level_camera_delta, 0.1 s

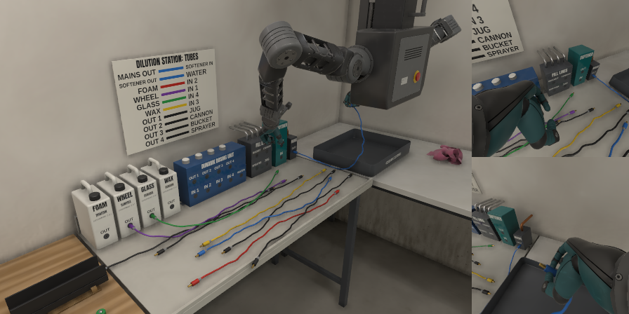R 620 514 1847, -20 88 -43, -71 17 68, 1, tips 20 36 106, 19 59 108, 6 46 63, -10 44 56. L 158 533 1375, 43 89 13, 59 -17 -79, 10, tips 17 -29 106, 18 -65 108, 7 -44 74, -10 -40 66. Base. Camera 789, -1 39 92, 100 3 0

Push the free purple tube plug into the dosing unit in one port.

R517500508500495496499t500509496i501491495m500500500r500500499 L500500500500500500499t500500500m500500500r500500500
